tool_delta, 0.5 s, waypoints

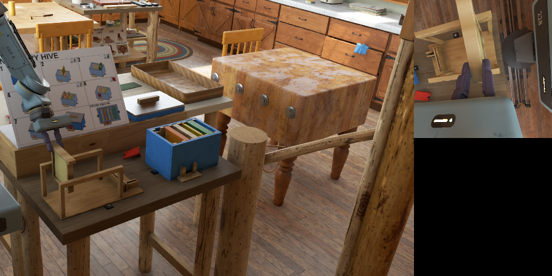R -399 667 1236, 41 78 -47, -76 1 -65, 21. Base. Camera 852, 4 43 90, 99 -10 0

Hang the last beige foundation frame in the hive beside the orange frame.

R563370418500500500479 B500500500
